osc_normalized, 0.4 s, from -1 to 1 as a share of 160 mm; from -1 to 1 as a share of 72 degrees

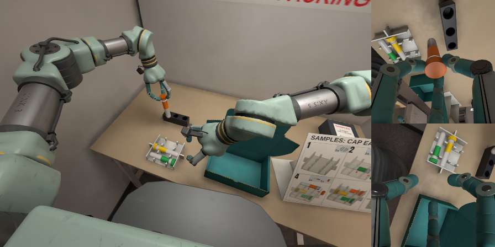R 350 34 242, 13 48 -87, 96 -27 0, 52, tips 0 -34 146, 30 17 146, -29 17 146. L 610 226 221, -6 -21 -98, 99 9 -8, 29, tips 0 24 147, 11 -15 144, -26 -3 146. Base. Camera 102 16 665, 63 12 -77, 19 -98 0

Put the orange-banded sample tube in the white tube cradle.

[0.036, 0.014, 0.005, 0.000, 0.000, 0.000, 0.27, 0.000, 0.000, 0.000, 0.000, 0.000, 0.000, 0.000, 0.000, 0.000, -0.380, -0.222, 0.040, -0.446, 0.166, 0.055, 0.80, 0.000, 0.000, 0.000, 0.002, 0.001, 0.007, 0.000, 0.000, 0.000, 0.000, 0.000, 0.000]
